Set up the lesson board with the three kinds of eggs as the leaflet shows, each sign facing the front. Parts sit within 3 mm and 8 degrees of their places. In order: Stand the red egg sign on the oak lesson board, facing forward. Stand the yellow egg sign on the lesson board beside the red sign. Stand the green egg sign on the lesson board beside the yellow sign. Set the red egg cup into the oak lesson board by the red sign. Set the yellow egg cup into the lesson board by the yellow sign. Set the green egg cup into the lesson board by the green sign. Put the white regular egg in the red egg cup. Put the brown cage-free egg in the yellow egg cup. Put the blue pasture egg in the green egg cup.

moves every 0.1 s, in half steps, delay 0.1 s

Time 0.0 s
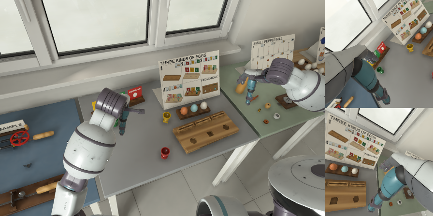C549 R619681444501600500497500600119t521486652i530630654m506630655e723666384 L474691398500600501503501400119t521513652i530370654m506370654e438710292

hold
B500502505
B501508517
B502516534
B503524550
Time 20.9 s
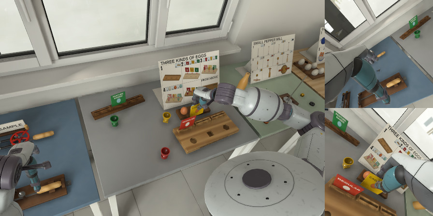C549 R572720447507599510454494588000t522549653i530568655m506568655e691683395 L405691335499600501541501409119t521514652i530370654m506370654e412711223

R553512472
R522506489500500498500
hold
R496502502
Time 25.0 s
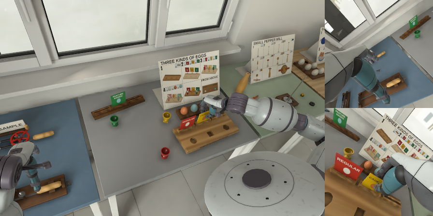C549 R583730444497600507454492588020t521538653i530578655m506577655e707684380 L405691335499600501541501409119t521514652i530370654m506370654e412710223

hold
R500492500
R500472500
R500456500
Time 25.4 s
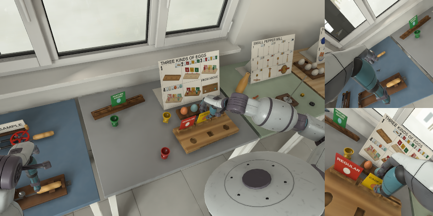C549 R583729444497600507454492588021t522537654i530578655m506579655e707684380 L405691335499600501541501409119t521514652i530370654m506370654e412710223

R498448500i499500500
R492452500498498498500
R482460505
R468470511498498498500
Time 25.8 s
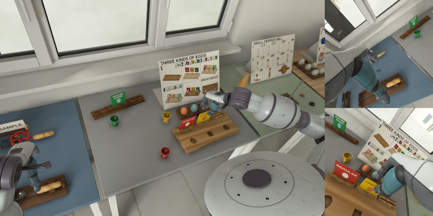C549 R582719444498600507453493588022t522537654i530578655m506579655e704682383 L405691335499600501541501409119t521514652i530370654m506370654e412710223

R454482513498498498500
R438488516498496498500
R421494521498496500500e432504558
R405498525496494500500e418504565
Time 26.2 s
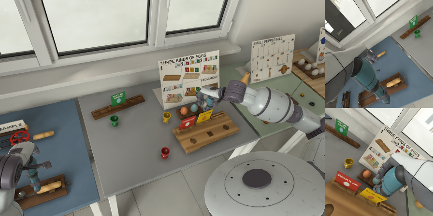C549 R572715447499600505451495587022t522537654i529578655m506579655e694684393 L405691335499600501541501409119t521514652i530370654m506370654e412710223

R395502527496494500500e406508567
R389506528498494502500e400512563
R387508528498496502500e400510557
R387508528498496502500
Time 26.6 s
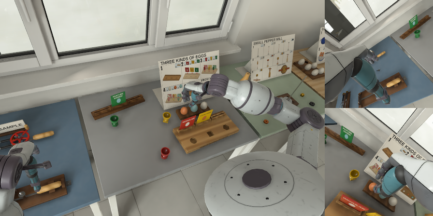C549 R550716452498600502448497585021t522537654i529578655m506579655e674685406 L405691335499600501541501409119t521514652i530370654m506370654e412710223

R389506528500496500500
R389506526500496500500
R387506526500496502500e395502535
R387506526e395500529
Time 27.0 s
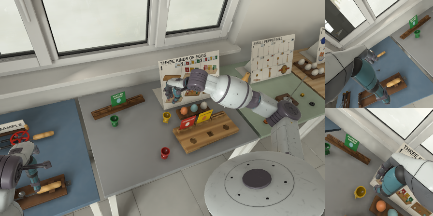C549 R528717458498600500446499584021t522537654i529578655m506579655e652687414 L405691335499600501541501409119t521514652i530370654m506370654e412710223

R387506526e391498526
R387506524502500500500e391502520
R387508524e386500516
R387508524e386498510
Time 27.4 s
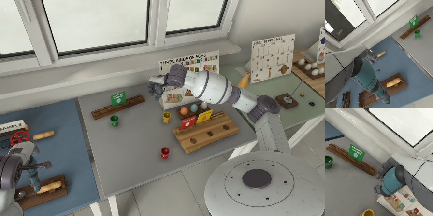C549 R504718463499600500445499583021t522537654i529578655m506579655e629686419 L405691335499600501541501409119t521514652i530370654m506370654e411710223

R387508524e386496504
R387506522e386496498
R387508522504502500500e384494492
R389512520504504500500e385494486
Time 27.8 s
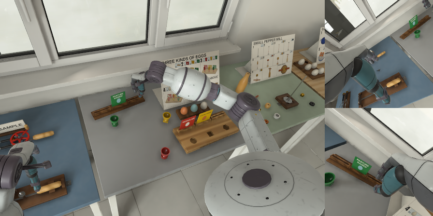C549 R484720467499600500445500583021t522537654i529578655m506579655e611685419 L405691335499600501541501409119t521514652i530370654m506370654e412710223

R397514517504504502500e393494483
R412516513504504502500
R438514510
R462508507504502502500
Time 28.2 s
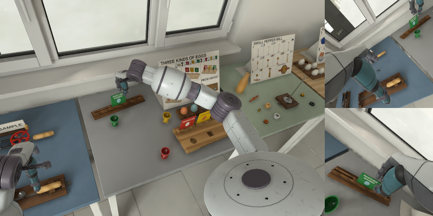C549 R461723470500600501447499585021t522537654i529578655m506579655e585684415 L404692335499600501541501409119t521514652i530370654m506370654e411710223

R484504507
hold
hold
hold
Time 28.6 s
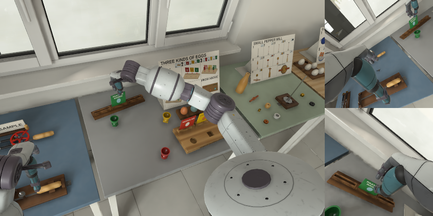C549 R458723471499600502447498585021t522537654i529578655m506579655e583684414 L405691335499600501541501409119t521514652i530370654m506370654e412710223

R500512498t500502500i500499500m500498500
R500526498t500506500i500495500m500494500
R500542498t500506500
R500544498500498500500t500506500i500495500m500494500
